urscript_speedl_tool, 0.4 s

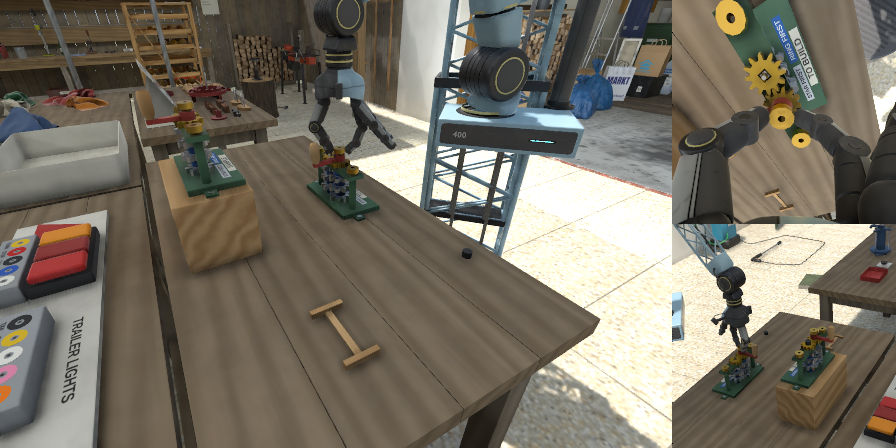R 5 273 827, 0 100 0, 100 0 -2, 26, tips 0 -29 176, 30 121 160, 0 20 179, -30 122 159. Base. Camera 436, -1 52 85, 100 2 0

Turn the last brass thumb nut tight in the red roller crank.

speedl(in_tool([0.001, -0.002, 0.001, 0.00, 0.00, 1.52]), a=5)
rq_move(243)
set_thumb([0.000, 0.033, -0.011])
set_index([0.000, -0.030, 0.025])
set_middle([0.000, -0.038, -0.017])
set_ring([0.000, -0.031, 0.026])
set_base([0.000, 0.000, 0.000])
